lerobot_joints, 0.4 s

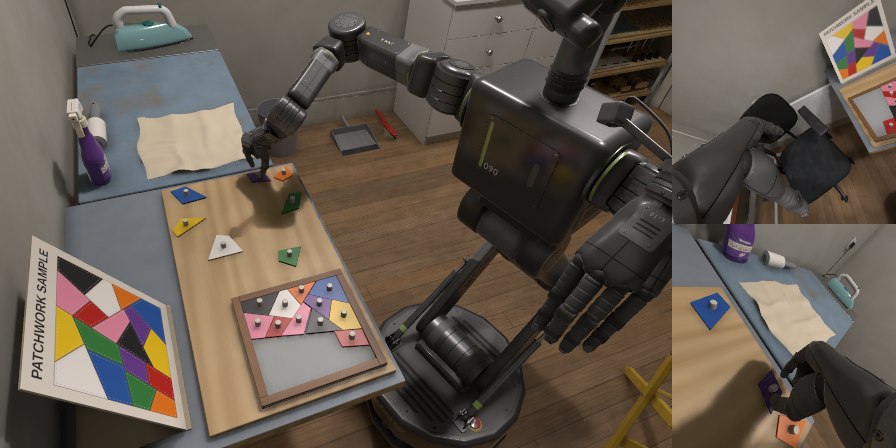R joints 103 87 -115 115 49 -90 113, 360 -528 52, 0 0 -100, 18 -98 0, 15, tips 15 26 124, 15 68 126, 7 43 74, -10 41 66, -21 39 59. L joints 121 63 -68 113 92 -105 50, 388 280 397, 0 0 -100, -100 0 0, 96, tips 15 12 123, 21 -106 124, 4 -106 125, -13 -107 122, -28 -104 102. Torso joints 283. Camera 810 354 819, -45 -55 -71, -80 60 5
{"right_j1.pos": 103.4, "right_j2.pos": 87.3, "right_j3.pos": -115.5, "right_j4.pos": 115.2, "right_j5.pos": 49.0, "right_j6.pos": -89.5, "right_j7.pos": 112.7, "right_grip.pos": 16, "right_thumb_x.pos": 15.2, "right_thumb_y.pos": 25.5, "right_thumb_z.pos": 124.3, "right_index_x.pos": 14.9, "right_index_y.pos": 68.4, "right_index_z.pos": 125.5, "right_middle_x.pos": 6.7, "right_middle_y.pos": 43.4, "right_middle_z.pos": 74.3, "right_ring_x.pos": -10.1, "right_ring_y.pos": 40.5, "right_ring_z.pos": 65.7, "right_little_x.pos": -21.4, "right_little_y.pos": 38.8, "right_little_z.pos": 59.3, "left_j1.pos": 120.8, "left_j2.pos": 62.7, "left_j3.pos": -67.7, "left_j4.pos": 113.1, "left_j5.pos": 91.6, "left_j6.pos": -104.8, "left_j7.pos": 49.9, "left_grip.pos": 100, "left_thumb_x.pos": 15.1, "left_thumb_y.pos": 12.0, "left_thumb_z.pos": 123.1, "left_index_x.pos": 21.1, "left_index_y.pos": -105.7, "left_index_z.pos": 124.2, "left_middle_x.pos": 4.0, "left_middle_y.pos": -106.2, "left_middle_z.pos": 125.3, "left_ring_x.pos": -12.5, "left_ring_y.pos": -106.9, "left_ring_z.pos": 121.5, "left_little_x.pos": -28.1, "left_little_y.pos": -104.4, "left_little_z.pos": 102.2, "t1.pos": 283.3}

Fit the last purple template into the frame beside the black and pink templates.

{"right_j1.pos": 103.1, "right_j2.pos": 87.0, "right_j3.pos": -115.6, "right_j4.pos": 115.1, "right_j5.pos": 49.1, "right_j6.pos": -89.6, "right_j7.pos": 113.5, "right_grip.pos": 13, "right_thumb_x.pos": 15.2, "right_thumb_y.pos": 28.5, "right_thumb_z.pos": 124.3, "right_index_x.pos": 14.9, "right_index_y.pos": 63.4, "right_index_z.pos": 125.5, "right_middle_x.pos": 6.6, "right_middle_y.pos": 43.5, "right_middle_z.pos": 74.5, "right_ring_x.pos": -10.2, "right_ring_y.pos": 40.5, "right_ring_z.pos": 65.7, "right_little_x.pos": -20.8, "right_little_y.pos": 39.1, "right_little_z.pos": 59.1, "left_j1.pos": 120.8, "left_j2.pos": 62.6, "left_j3.pos": -67.7, "left_j4.pos": 113.1, "left_j5.pos": 91.6, "left_j6.pos": -104.8, "left_j7.pos": 49.9, "left_grip.pos": 100, "left_thumb_x.pos": 15.1, "left_thumb_y.pos": 12.0, "left_thumb_z.pos": 123.1, "left_index_x.pos": 21.1, "left_index_y.pos": -105.7, "left_index_z.pos": 124.2, "left_middle_x.pos": 4.0, "left_middle_y.pos": -106.2, "left_middle_z.pos": 125.3, "left_ring_x.pos": -12.5, "left_ring_y.pos": -106.9, "left_ring_z.pos": 121.5, "left_little_x.pos": -28.1, "left_little_y.pos": -104.4, "left_little_z.pos": 102.2, "t1.pos": 283.3}
